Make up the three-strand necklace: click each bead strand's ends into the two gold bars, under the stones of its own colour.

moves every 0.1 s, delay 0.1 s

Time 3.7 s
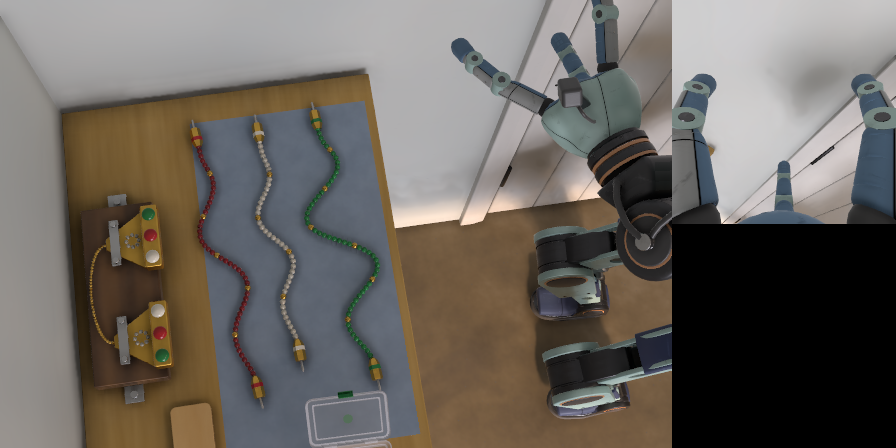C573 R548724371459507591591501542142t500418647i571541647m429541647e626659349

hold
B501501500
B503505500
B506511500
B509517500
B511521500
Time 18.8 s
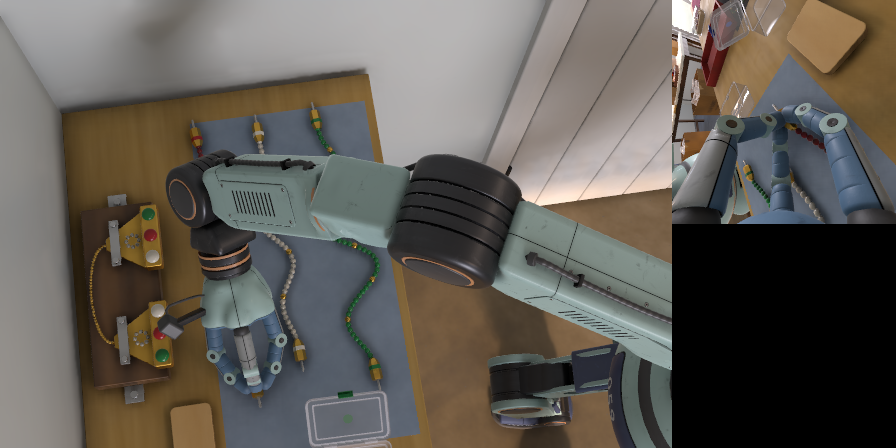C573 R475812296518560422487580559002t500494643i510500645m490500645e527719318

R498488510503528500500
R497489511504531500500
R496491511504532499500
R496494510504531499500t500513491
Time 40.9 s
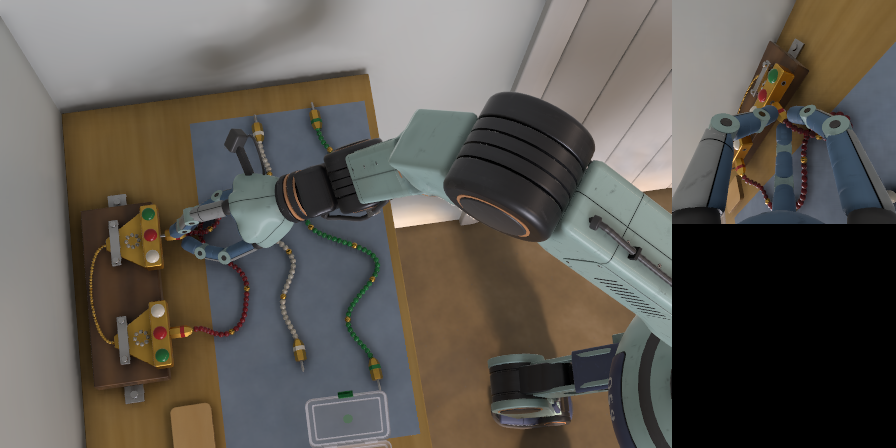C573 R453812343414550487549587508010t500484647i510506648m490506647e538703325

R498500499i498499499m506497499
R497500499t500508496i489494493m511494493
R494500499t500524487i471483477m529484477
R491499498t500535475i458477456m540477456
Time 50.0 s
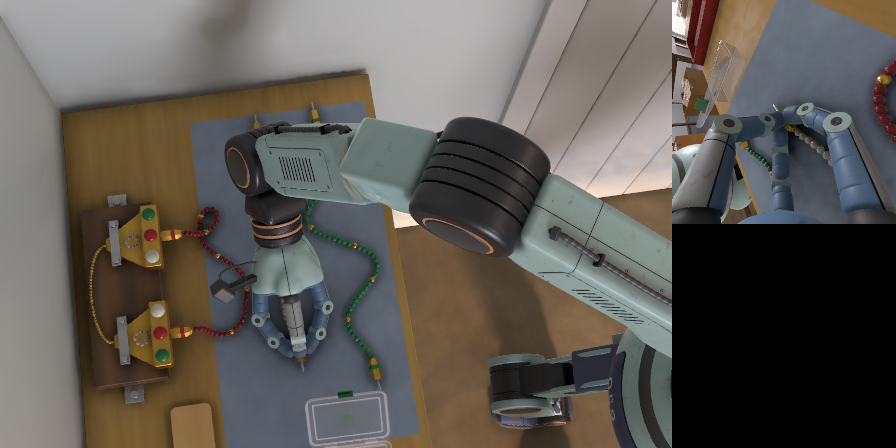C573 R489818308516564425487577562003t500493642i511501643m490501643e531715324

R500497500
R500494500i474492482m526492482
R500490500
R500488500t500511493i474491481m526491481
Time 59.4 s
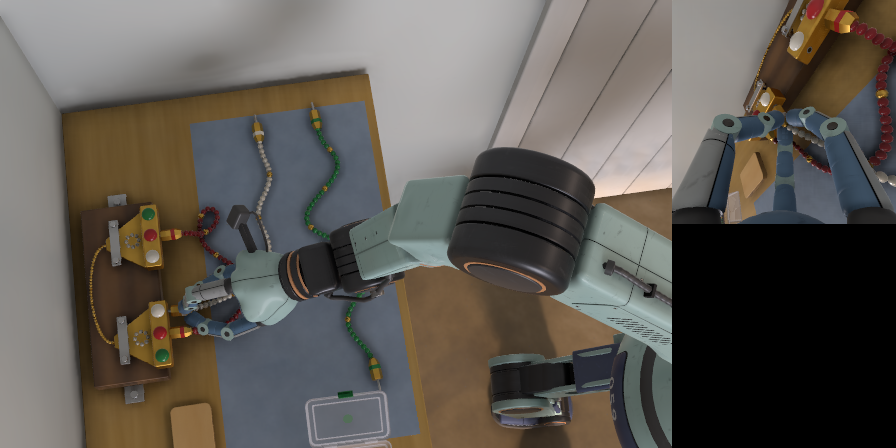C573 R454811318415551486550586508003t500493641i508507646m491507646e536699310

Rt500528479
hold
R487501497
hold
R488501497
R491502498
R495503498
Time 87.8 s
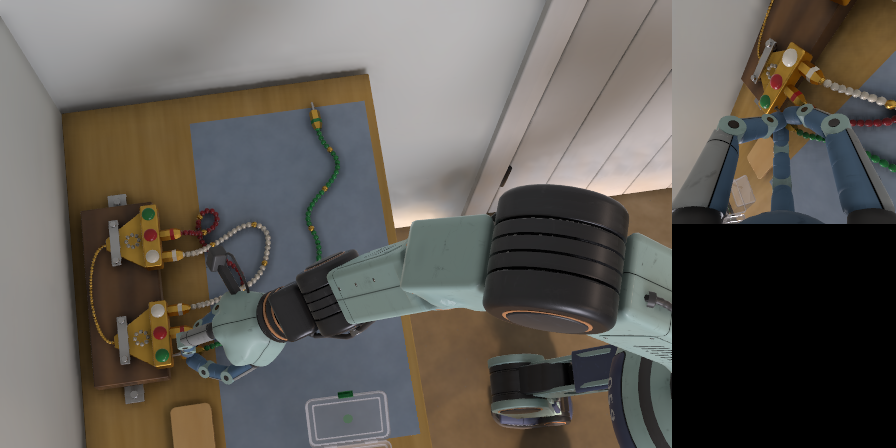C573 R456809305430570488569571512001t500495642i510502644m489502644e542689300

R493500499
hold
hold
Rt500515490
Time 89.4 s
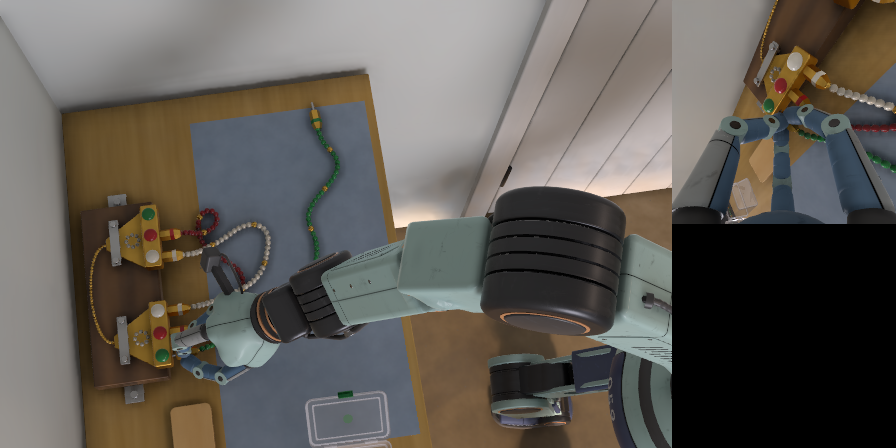C573 R454809304430570488569571512000t500497642i510503645m489503645e541690300

Rt500513492i474488481
Rt500512492m525489482
Rt500511493i475489482m524490483
Ri476489483m524490484
Rt500510494i477490484m523490485
hold
Ri477490485m522491485
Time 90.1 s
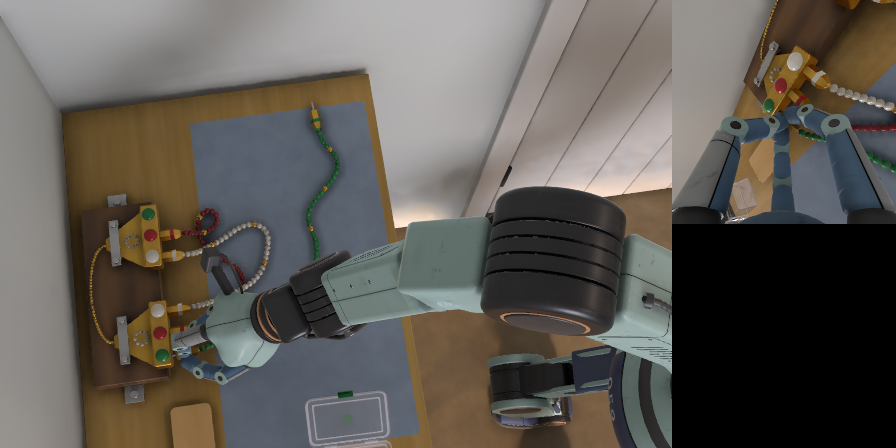C573 R454809304430570488569571512000t500497642i510503645m489503645e541690300

Ri478490485
Rt500509495i479491486m521491486
Rt500508495i479491487m520492487
Rt500507496i480492488m519492488
Ri481492488m518493489
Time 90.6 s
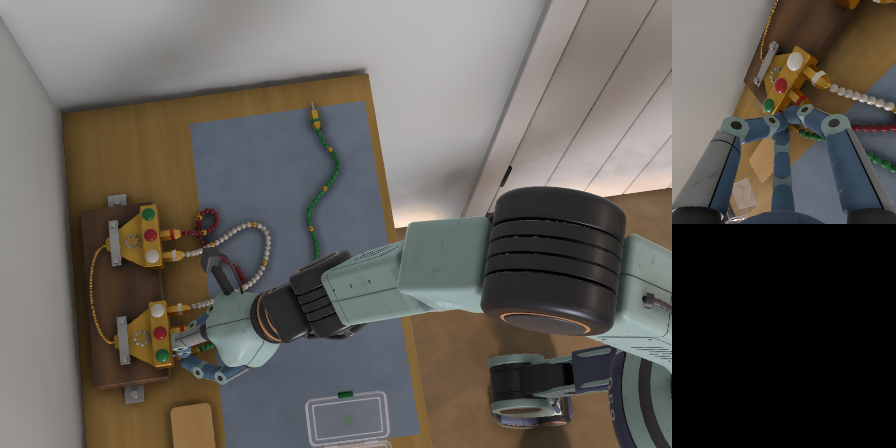C573 R454809304430570488569571512000t500497642i510503645m489503645e541690300

Rt500506497i482493489
Ri483493490m517494490
Rt500505497m516494491
Ri484494491
Rt500504498i485494492m514495492
R500501500t500497501i492498496m508499496
Rt500488503i502504500m499504500
R501501500t500485503i506507501m494506501
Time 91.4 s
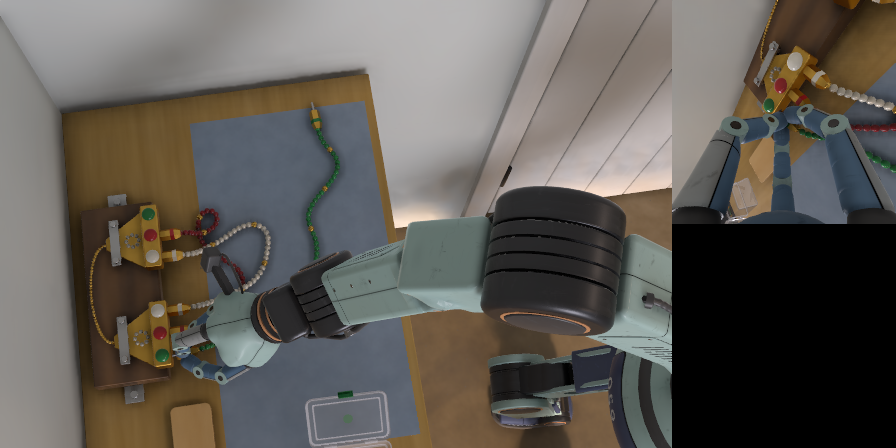C573 R454809304430570488569571512003t500493644i510503645m489503645e541690300

R502501500499500501500t500488503i507508502m494507502
R505502500499501503500i508508502m494506501
R507503501499501507500i508508503m498502501
R509506501498501512500i507508502
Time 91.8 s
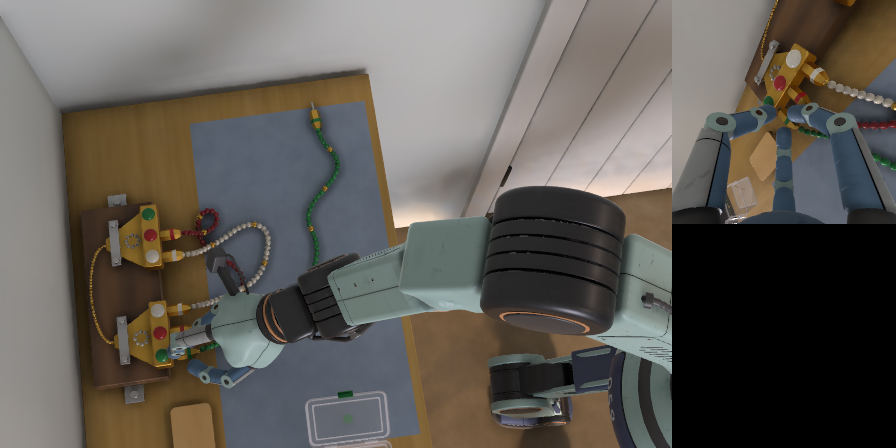C573 R455809304427567488566574511020t500482647i514506645m483510646e541690300

R509507502498501514500i506508502
R507508502498501513500i505508502
R504506501499500510500t500505500i498500501m505497500
Ri496496500
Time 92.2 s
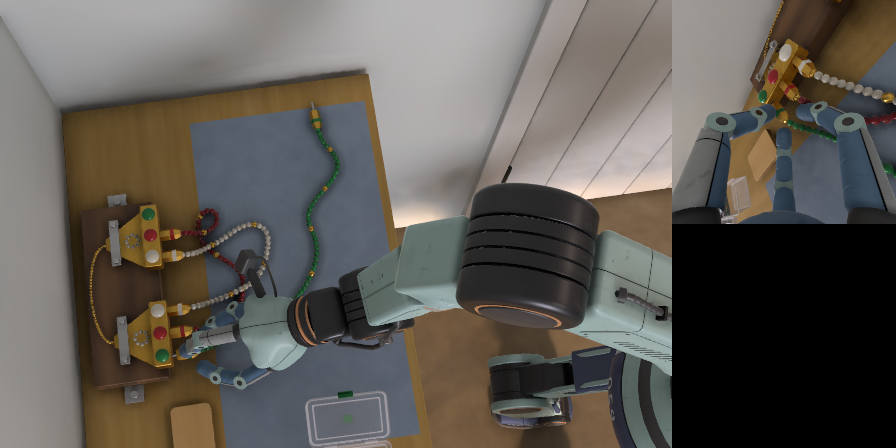C573 R459812304416552487552585508025t500481647i520513647m483510647e537695302

R499500500t500505500i495495500m505497500
Rt500500499i495495499m505497499
R499501499i495496499m505497499
R499501499t500499500i495497500m505497500
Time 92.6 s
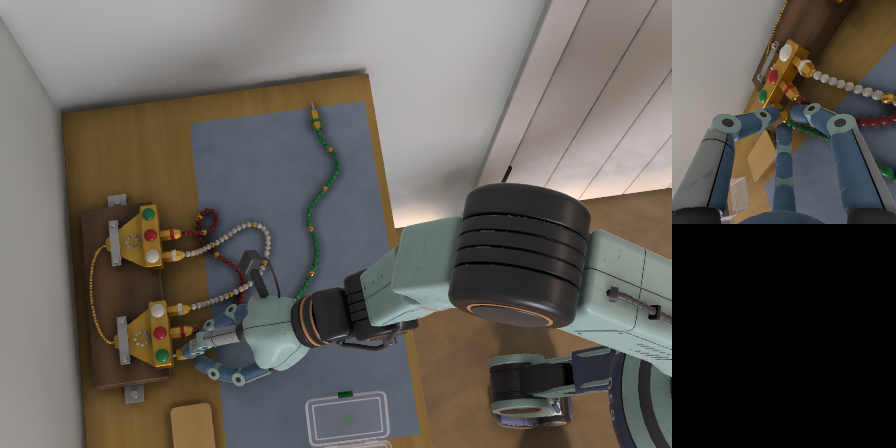C573 R458812304415550486550586508012t500485646i513507647m490506647e536697303

R498500500i495497500m504497500
R498500500i495497500m500500499
R497500500i494497499m500500499
R494499499i493496499
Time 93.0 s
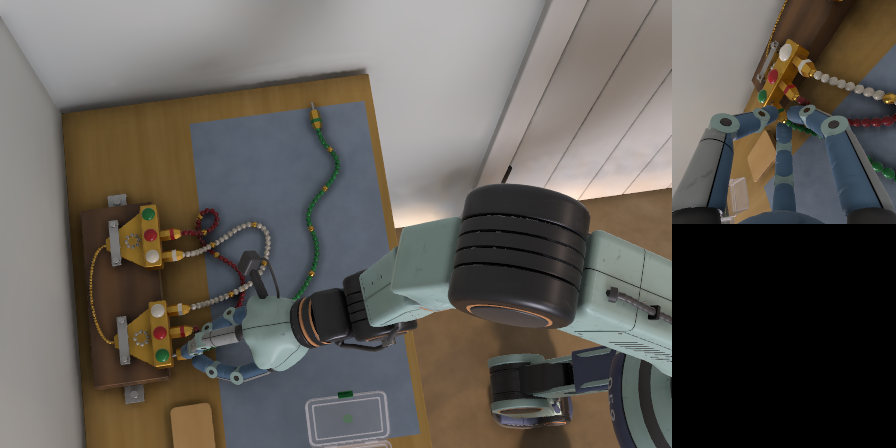C573 R458812304415550486550586508010t500484647i510506648m490506647e536697303

R491499498t500512494i483490489m516491491
R490499498t500527483i467481470m533481472
R490498498t500537472i457474448m544474451
R488499499t500535472i458474447m544473449
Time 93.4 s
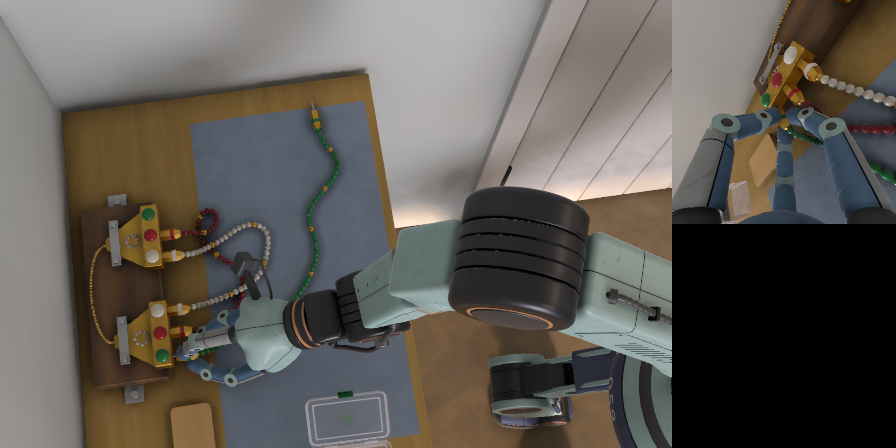C573 R456811304415551487550586508006t500489644i507507647m490507647e536697302

R487500499500500501500t500533474i459473449
R489500498
Rt500530477
R491501498500500500500
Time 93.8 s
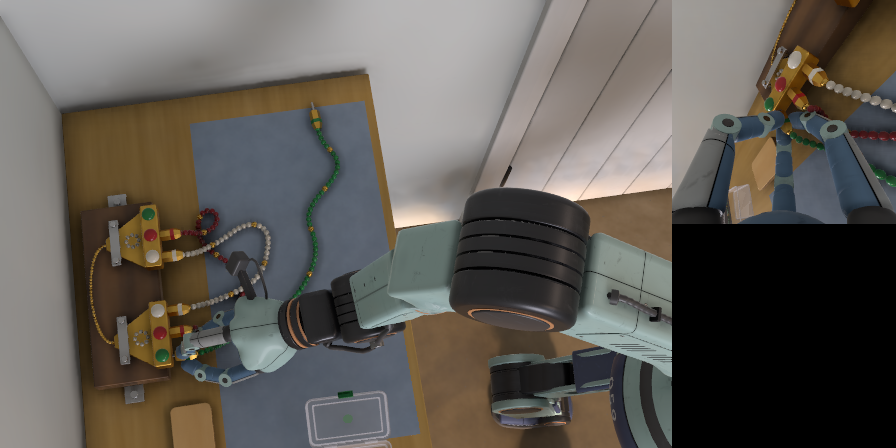C573 R455811304414550487550587508006t500492642i505510647m489506647e536697302

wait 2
R489500498
R487500498
R485500498
R485500498
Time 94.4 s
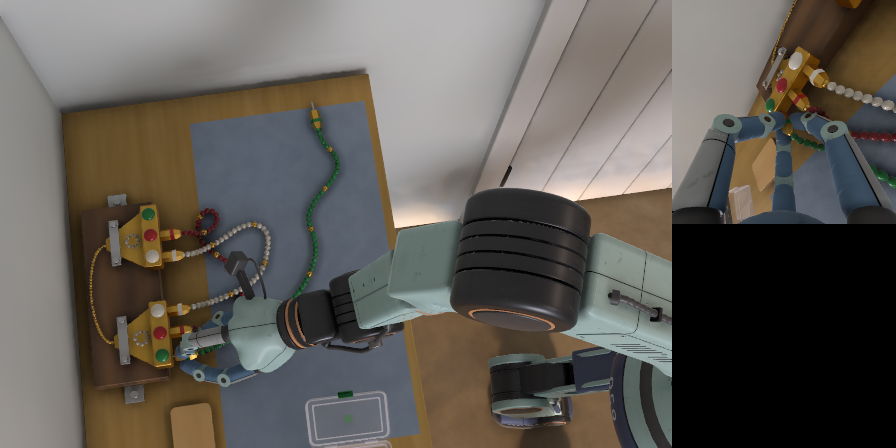C573 R454810304415550487550586508006t500494641i504513646m488506648e536697302

R486501498t500526481m547475448
R488502497
hold
Rm543485454
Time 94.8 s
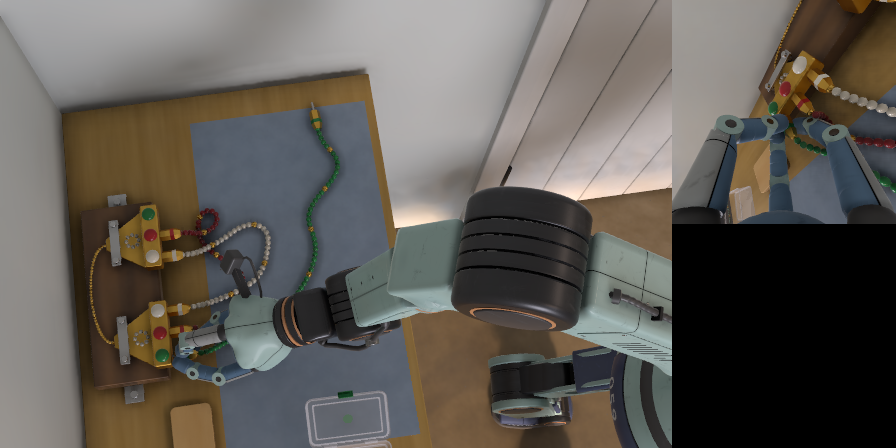C573 R453810304414550486549587508005t500498638i499519645m490495644e536697302

R490503496t500522484i467463452m543484455
R495502497t500514491i473467465m535488468
R499501499t500497503i492479488m514500491
R500501499t500484508i512492500m495511501
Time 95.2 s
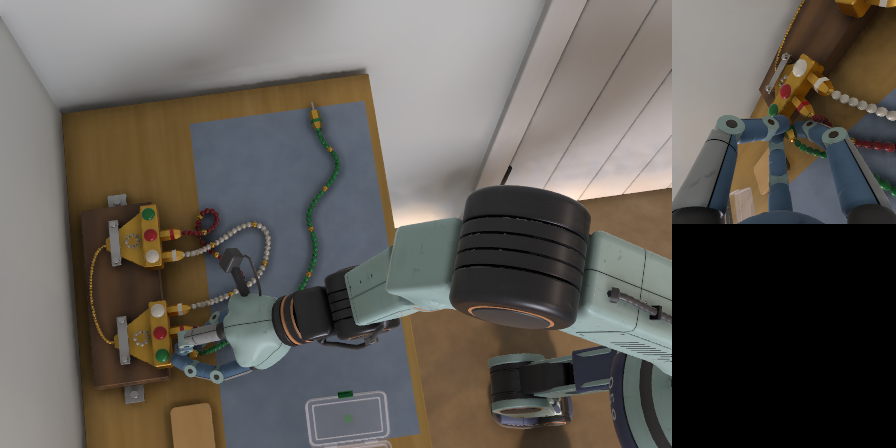C573 R453810305414549486549587508006t500497639i498519645m490495644e536697302

R500501498t500483508i518495502m492513503
Ri518496502m493513503
R501500501i516496501m495510502
R504501503i515496501m499505500
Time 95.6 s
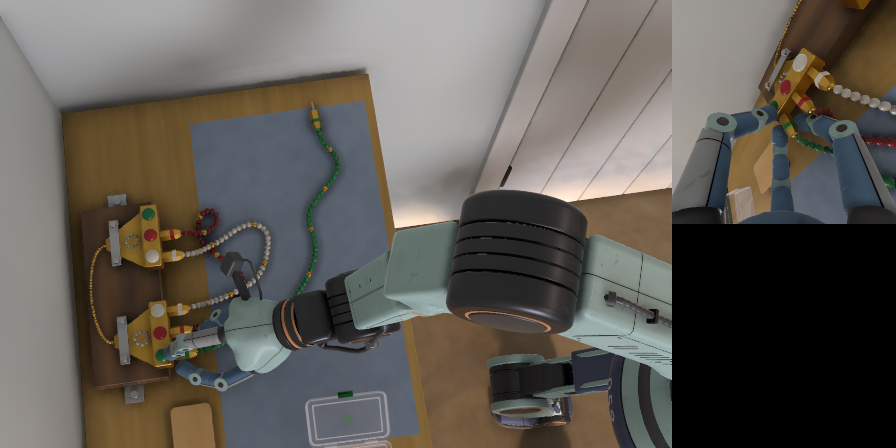C573 R453810303414550487549587508021t500481647i509516645m483506646e536697302

R507501503i514496502
R508501503i516492502
R508501502i513491501
R508501501i508492501
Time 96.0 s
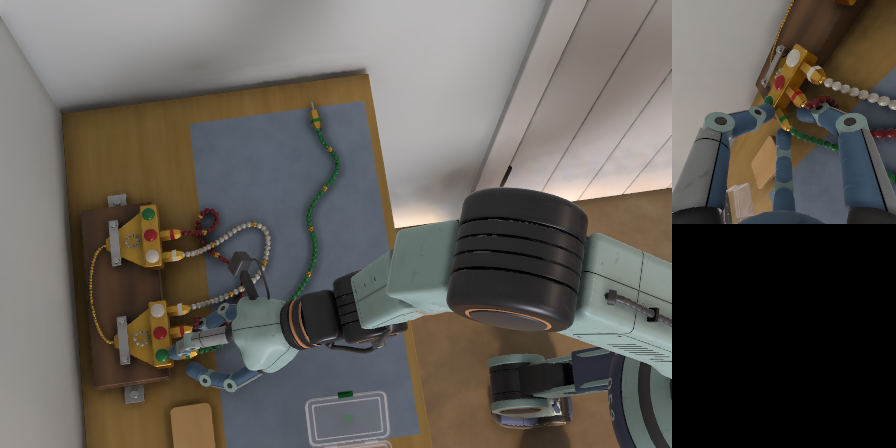C573 R456811304414550487550587507027t500480647i521511646m483510646e536697302

R508501501
R506500501i502495500
Ri499496499
Ri497497499
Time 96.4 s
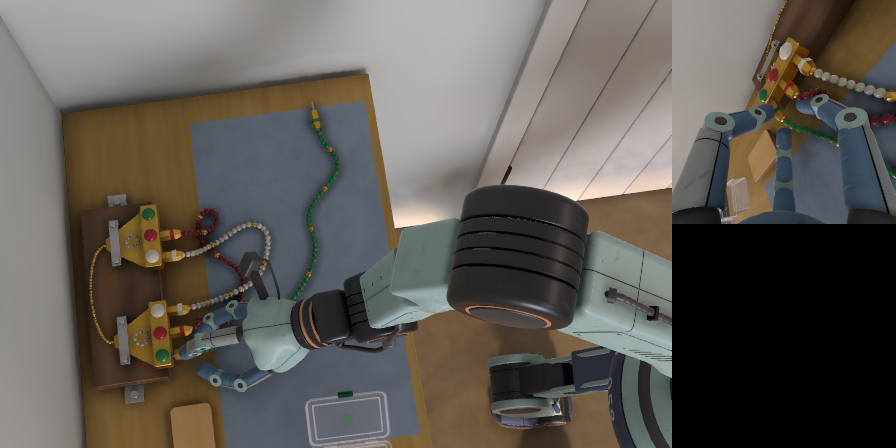C573 R459812304415550487550587507029t500480647i526508648m483510646e536697303

Ri495498499
Ri494499499
Rt500506500i491499499m504498500
R500500500i492500499
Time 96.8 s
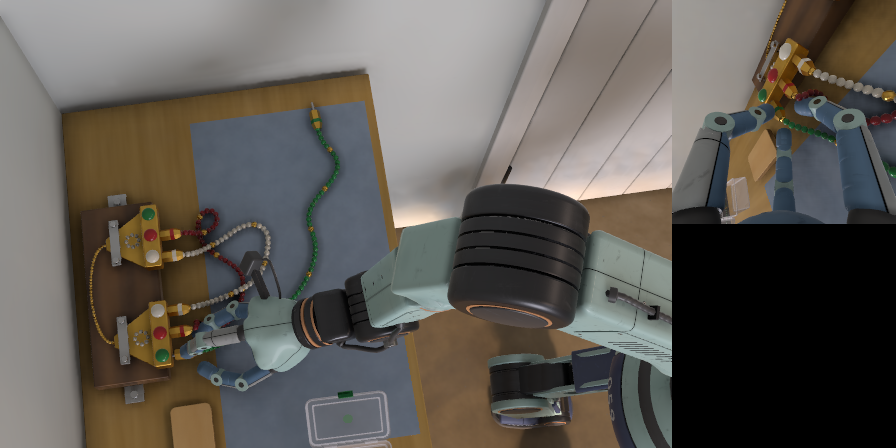C573 R459812304414550487550587507026t500480647i522508647m483510646e536696303

Rt500506500i493500500
R499501500t500500499i494499500m504498500
Rt500499499i495498500m504498500
R499501499i495498500m504498500
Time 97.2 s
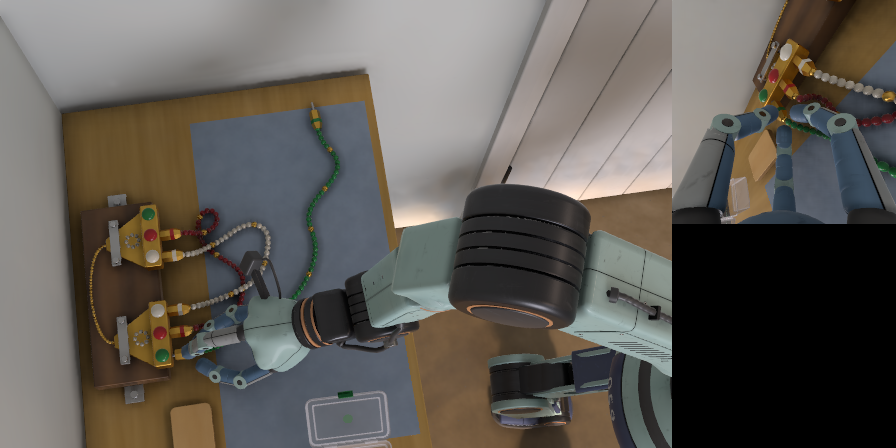C573 R458812304414550487549587508014t500484647i513507647m487508646e536697303

R498500499i495498500m504497500
Ri495497500m504497500
R498500500i494497499m504497500
Rt500508497i489494494m509495495
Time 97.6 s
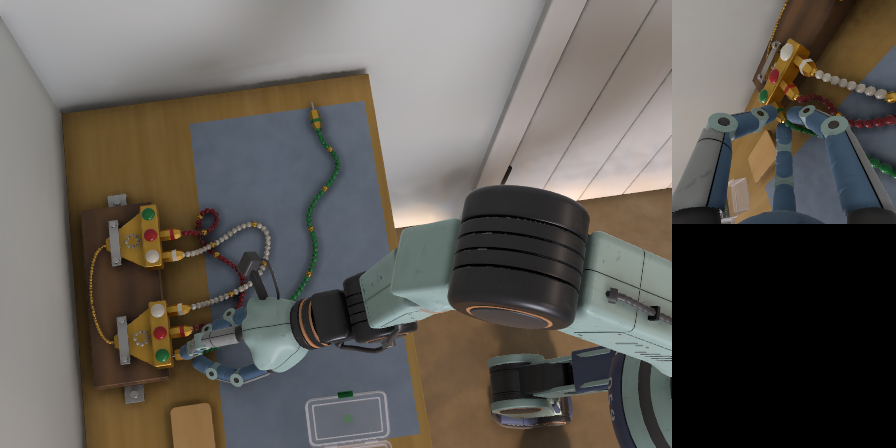C573 R458812304415550487550586508010t500483647i510506648m491505647e536697302

R497500500t500523487i471483476m527484478
R496500499t500535475i459476455m539477457
R496500499t500537471i456475448m542476450
Rt500536473
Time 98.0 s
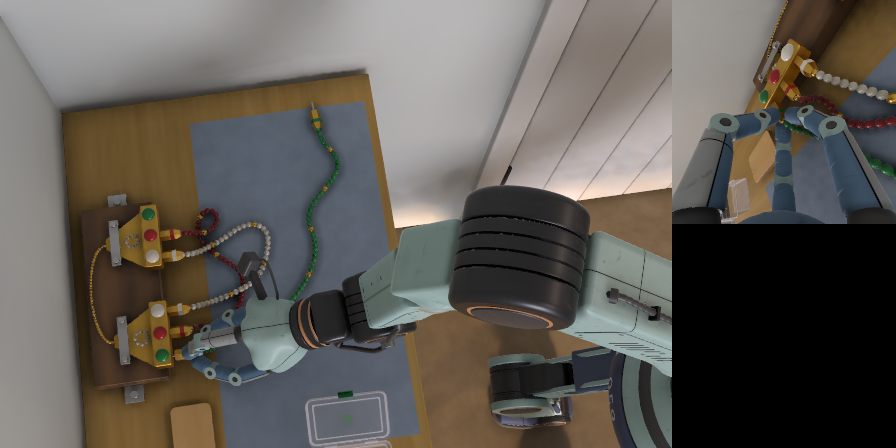C573 R458811304414550487549587508003t500490643i509504647m492504646e536697302

Rt500530478i458477453m540478455
Ri458476452m540477454
Rt500530478i457476451m541477453
Rt500530477i457476449m541476451
R494502499
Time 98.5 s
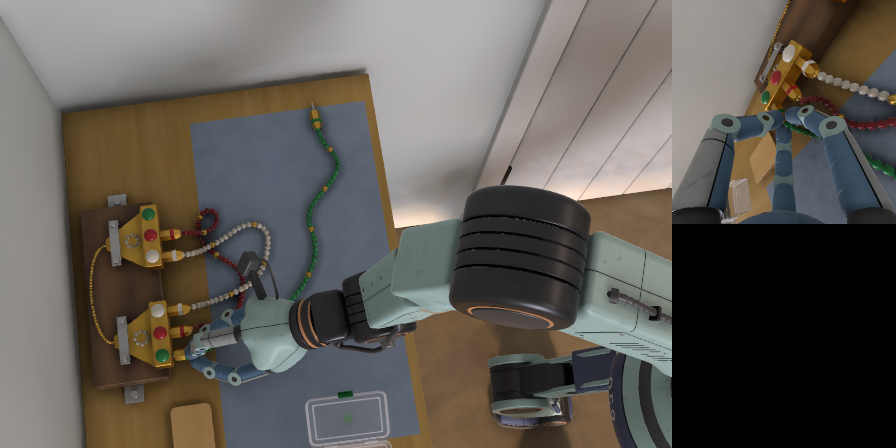C573 R458811304414550487549587508003t500491642i509505647m492504646e536697302

R491501499
R490501498
R489501498
R486501498
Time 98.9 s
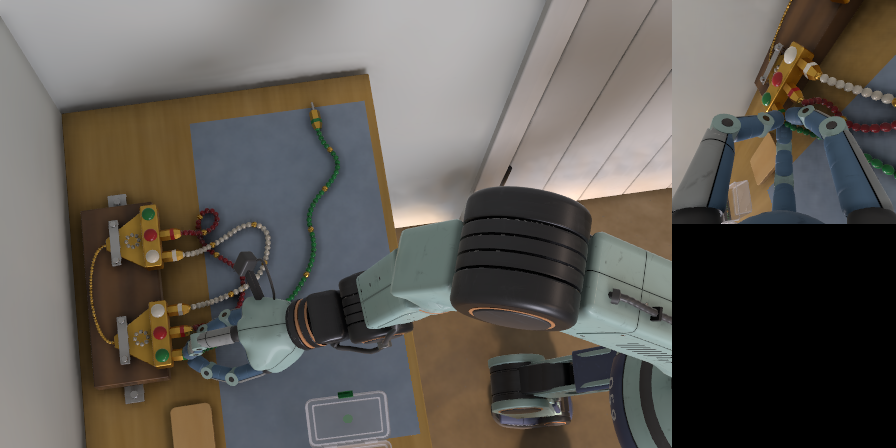C573 R457811304414550487549587507003t500491642i509505647m492505646e536697302

R484501497
hold
hold
R490502498
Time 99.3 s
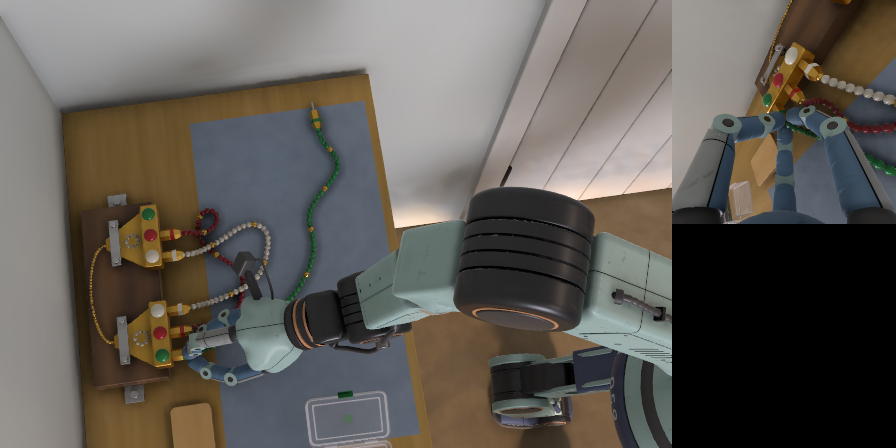C573 R456811304415550487550586507003t500493641i509506647m492506646e536697302

R495503499
R499503500
R502503500
R503503500
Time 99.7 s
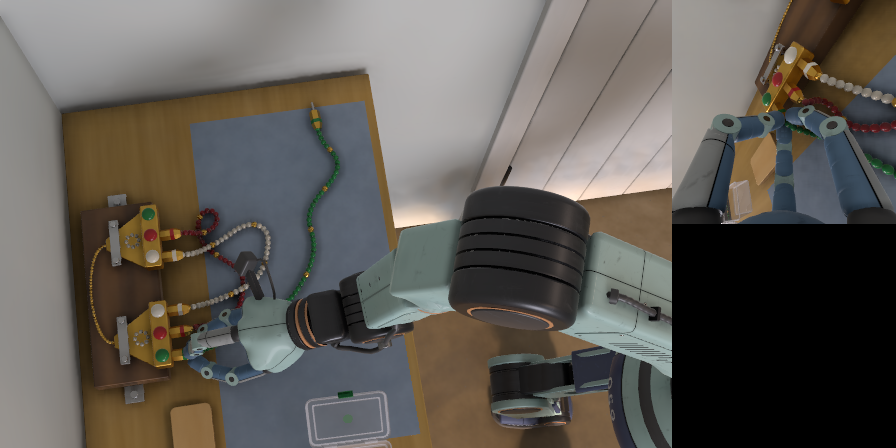C573 R457811304414549487549587507002t500492642i509505647m492505646e536697302

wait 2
Rt500526482i458477455m539478457
Rt500522485i461478461m536479463
Rt500519488i464480467m533481469
Rt500516491i468482473m529483475
Rt500513494i472484478m525486480
R500502500t500509496i476487483m521488484
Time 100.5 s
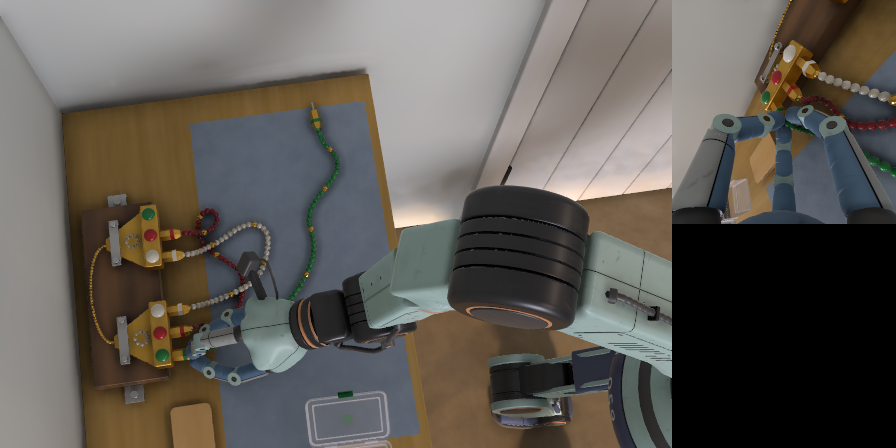C573 R458811304414549487549587508003t500492642i510505648m492504647e536697302

Rt500505499i481490488m516491489
Rt500504499i483491489m514492490
R499502500t500498501i492496494m505497495
R498502500t500491503i503503497m494504499
R497502500t500488504i508505499m490506501
Rt500488504i509506499m489507501
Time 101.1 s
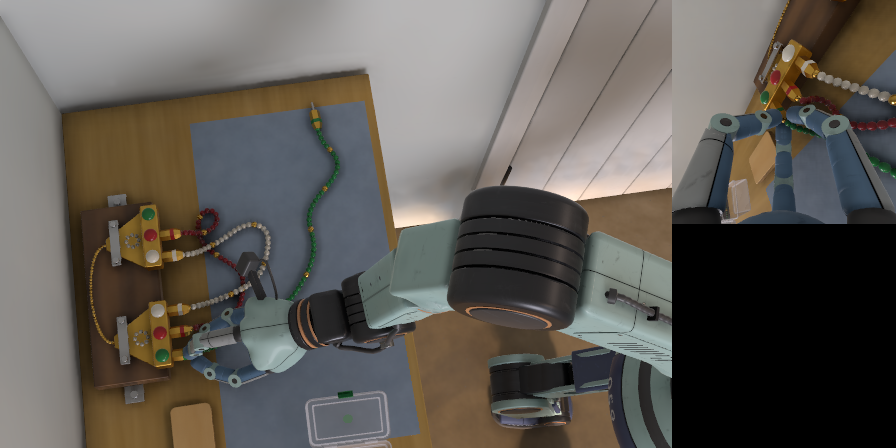C573 R457812304414550487549587508014t500484645i513507646m488507645e536697302

R500500500m493504501
R503498500t500498500i503502500
R507494501t500501500
R512489506498502498500i499500500
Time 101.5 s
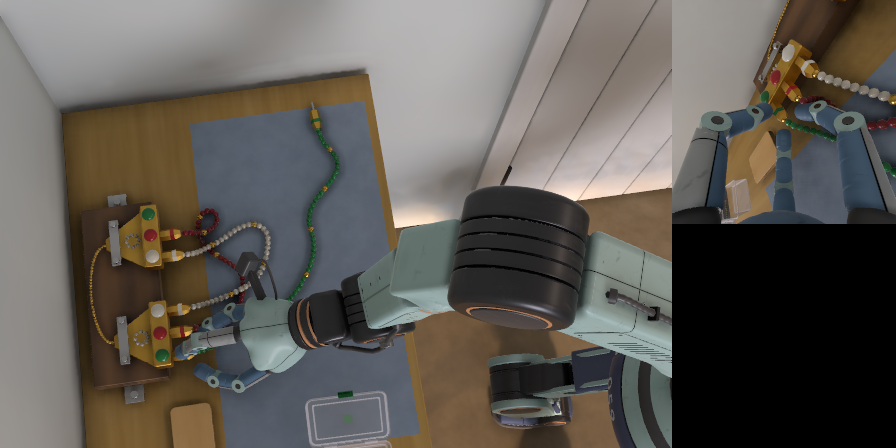C573 R458811304415550487550587508028t500478647i519511646m481511646e536697302

R518485514493504494500t500501500
R519485518489505489500
R517488519486506485500
R513492519487508484500
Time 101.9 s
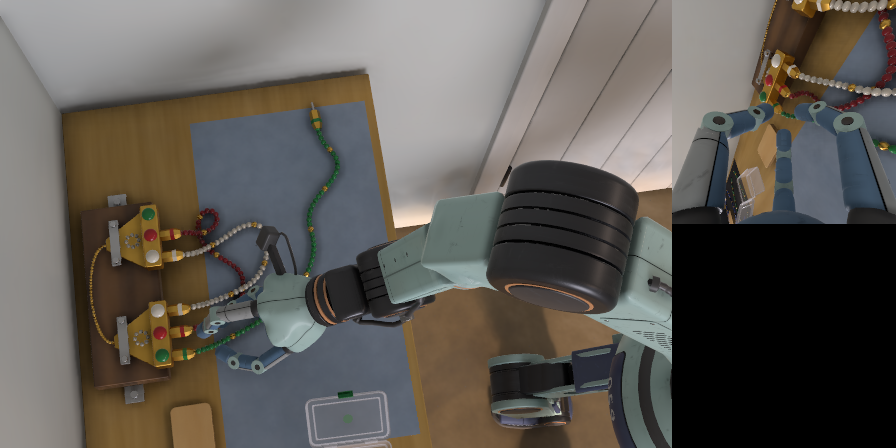C573 R466805311422560484562578491027t500479647i518511646m481511646e545686305

R511494521489510484500
R512495522492513484500
R514496524495516484500
R516496528498520485500
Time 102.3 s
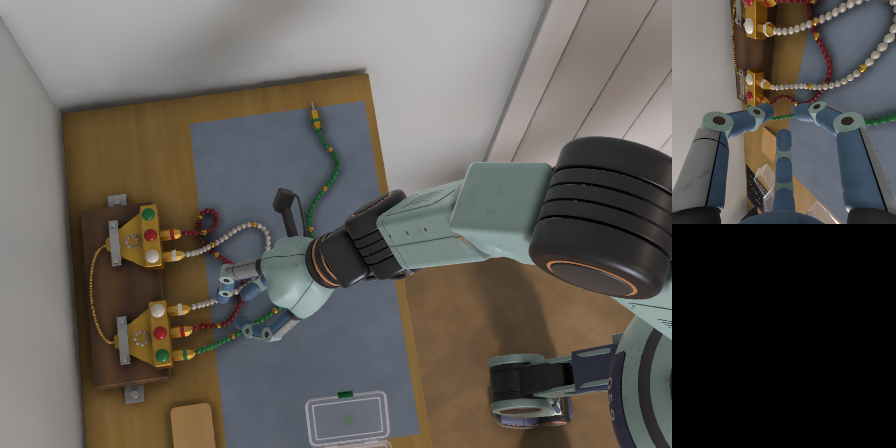C573 R472803321436576490574559469027t500479647i518511646m481511646e552680306

R517497532501523486500
R518498534504526488500
R518499537506527490500
R519501537507527491500
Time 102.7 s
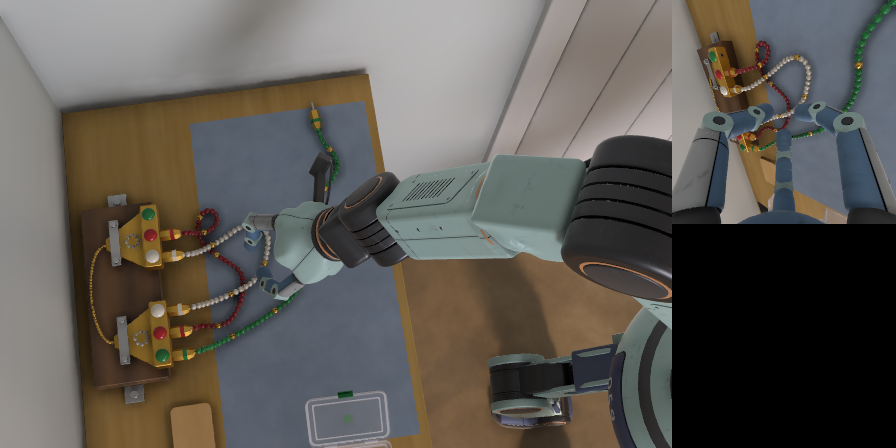C573 R480802337451586515567549444026t500479647i518511646m481511646e556677305

R518502538508528492500
R518503538510528493500
R516504538512527495500
R515506536513526498500
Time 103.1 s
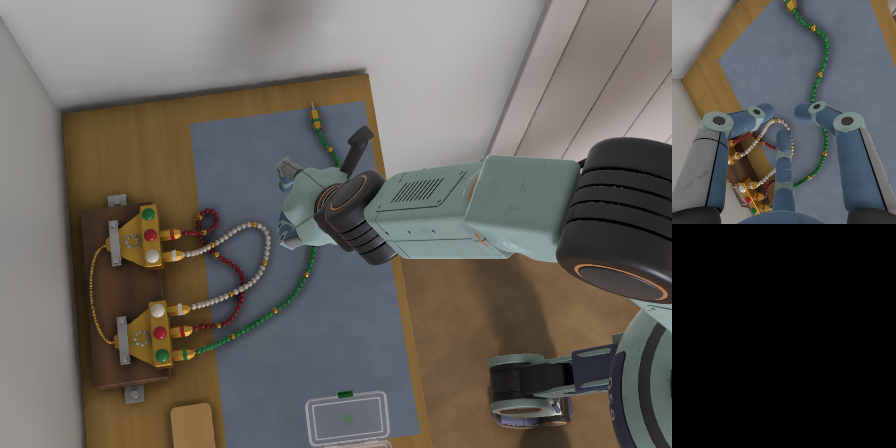C573 R489803355471585544545552428027t500479647i518511646m481511646e554679305

R513507533514523501500
R512508528515519503500
R509509521515514505500
R505509514513509505500
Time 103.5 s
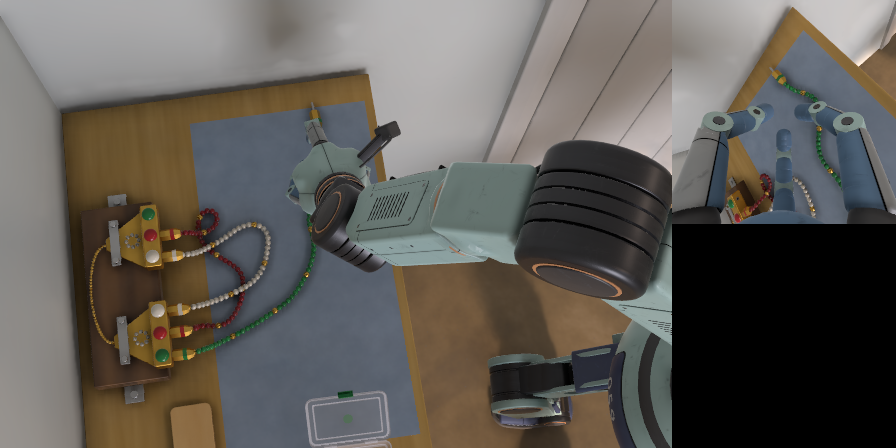C573 R494806369483572567522569431027t500479647i518511646m481511646e546686307

R502507508510505505500
R501505504506503504500
R500503501503501502500
R500501499
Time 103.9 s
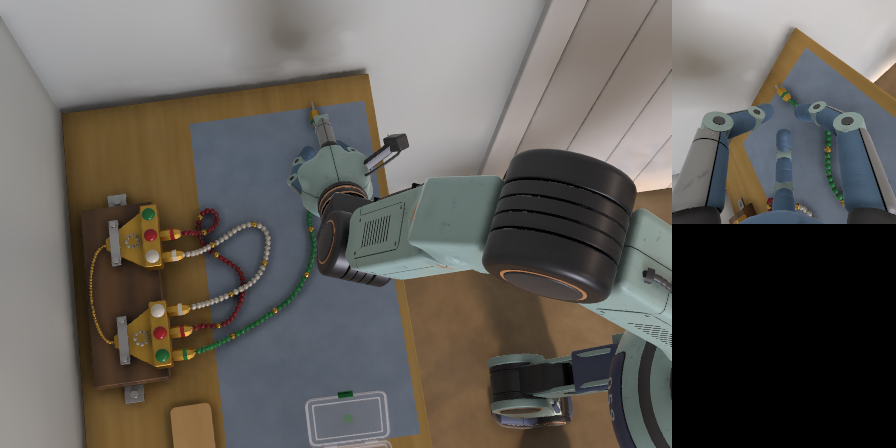C573 R495807371483564575514577437027t500479647i518511646m481511646e542690307

hold
hold
R499504507
R497508515
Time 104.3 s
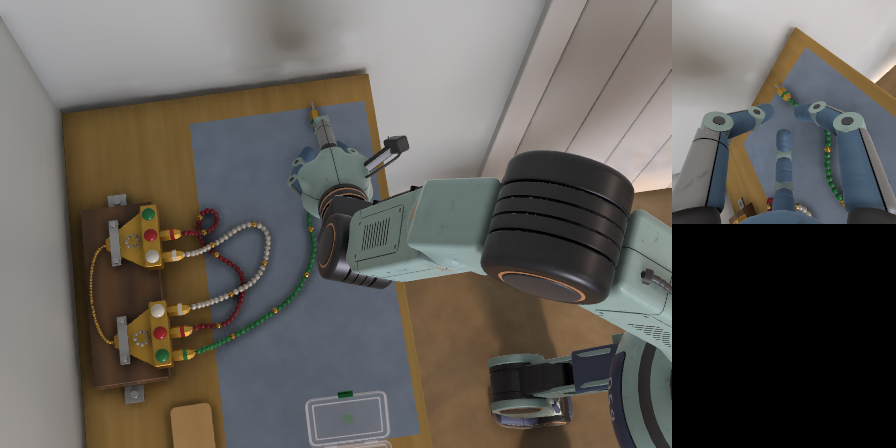C573 R495808371483564575514577437027t500479647i518511646m481511646e542690307

R495511523
R495513525
R496512519
R498510512
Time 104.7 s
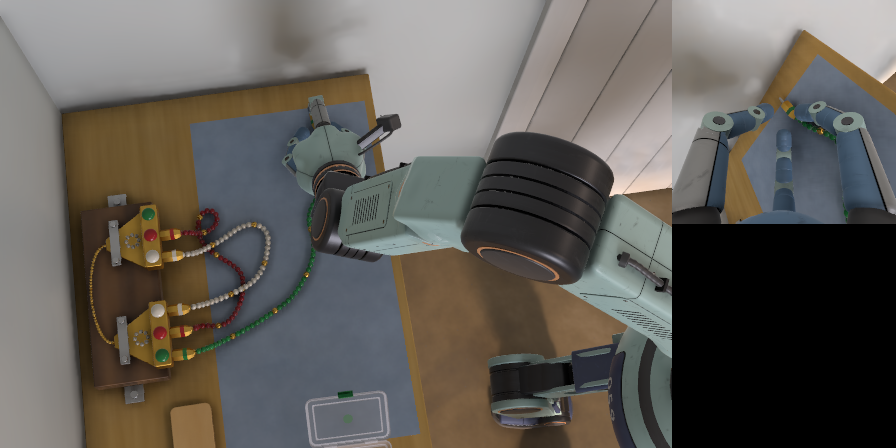C573 R493813382483564575514577437027t500479647i518511646m481511646e539696314

R499508505
R499507502
hold
R500502500t500506500i496499501m504499501
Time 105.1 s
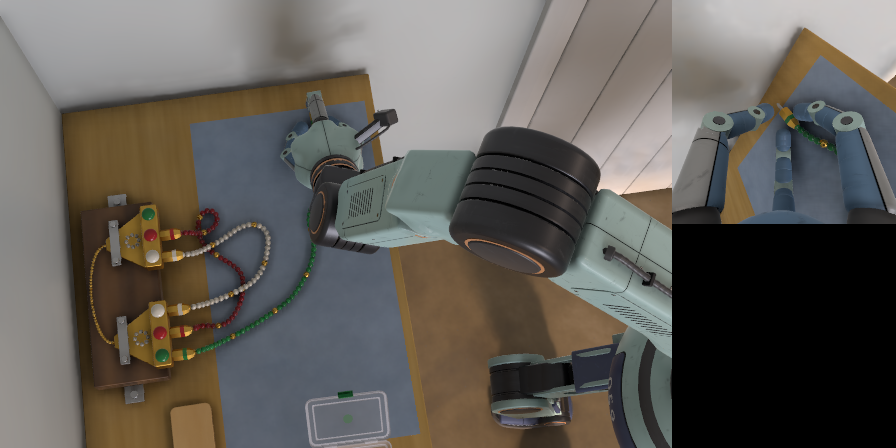C573 R492816383483564575514577437025t500479647i518509646m482509646e538698315

R500503501t500504499i498500500m502500500
R500504501t500511495i488494494m512494494
R500505500t500519490i477489486m523488486
R500505500t500523487i472486480m528485480
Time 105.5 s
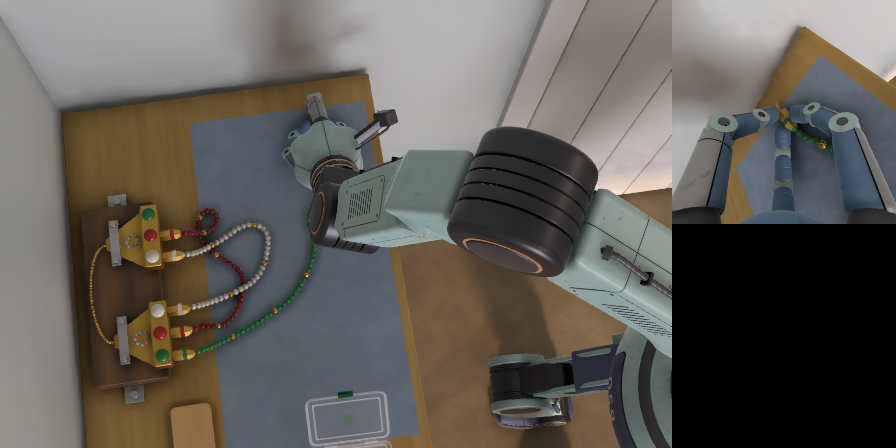C573 R492817383483564575514577437010t500488644i512505644m487505644e538699315

R500503500t500515491i476489483m524489483
R500503500m524491484
Ri476491483
hold
Rm524492483
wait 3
R500502500
R501500500
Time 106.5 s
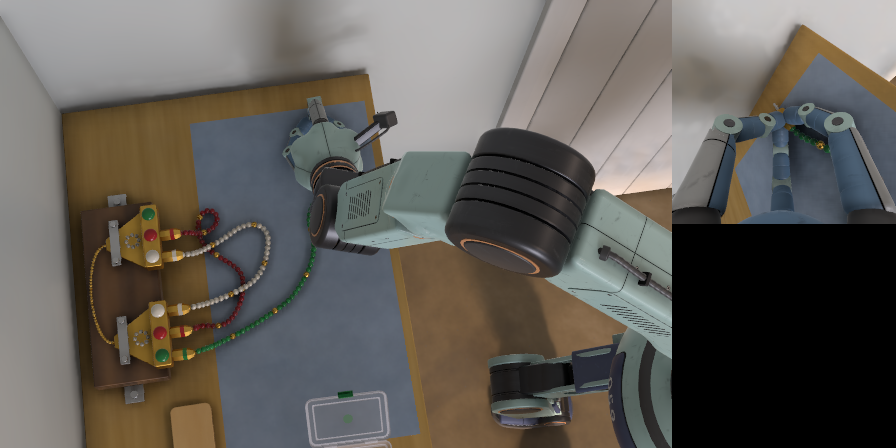C573 R492817383483564575514577438003t500493642i511502642m490501643e537699315

R501498500
R500494500
R500489500t500511493i475490482m525492482
R500488500
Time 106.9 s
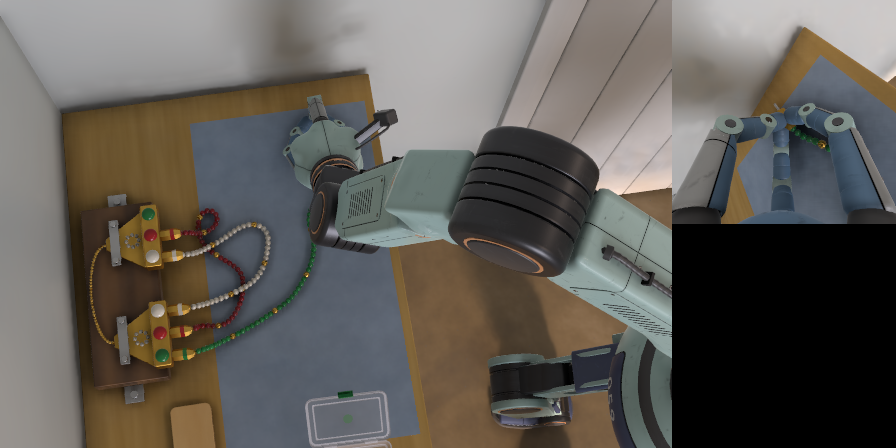C573 R492815383483564575514577437002t500495641i511502643m490502643e538697315

R500492500
R500497500
hold
hold
R495494496497496497500
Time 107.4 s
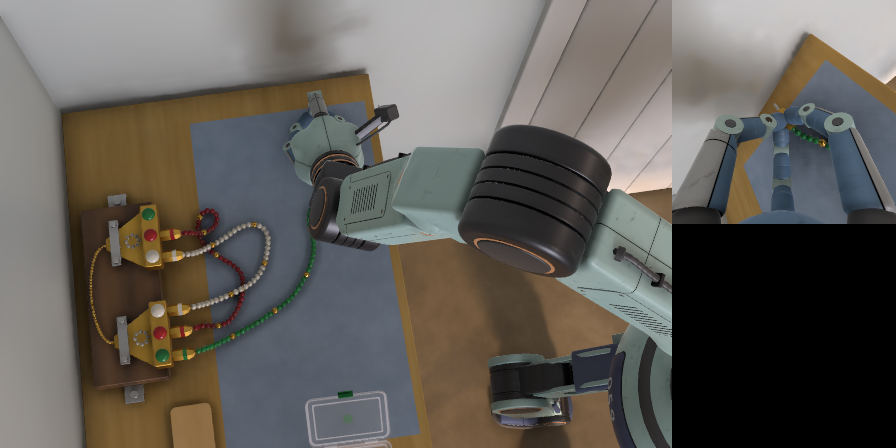C573 R492812383483564575514577437002t500495641i511502643m490502643e539696314

R490489491494491495500
R486486486491484493500t500510494i474491481m526492482
R482487483488478491500
R479489481489473493500
